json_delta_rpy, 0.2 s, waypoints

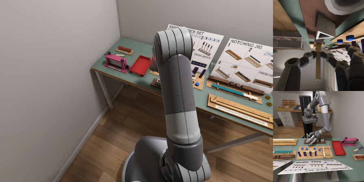R 540 -124 80, -17 -87 -47, 98 -20 3, 9, tips 0 -17 175, 30 95 176, 0 15 178, -30 95 176. Base. Camera 12 166 715, 57 8 -82, 13 -99 0

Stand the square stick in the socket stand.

{"arm": {"position": {"x": 0.0, "y": -0.2, "z": -0.5}, "grip": 0.08, "thumb": {"thumb_x": 0.0, "thumb_y": -2.0, "thumb_z": 0.0}, "index": {"index_x": 0.0, "index_y": -0.1, "index_z": 0.0}, "middle": {"middle_x": 0.0, "middle_y": 3.0, "middle_z": 0.0}, "ring": {"ring_x": 0.0, "ring_y": -0.1, "ring_z": 0.0}}}
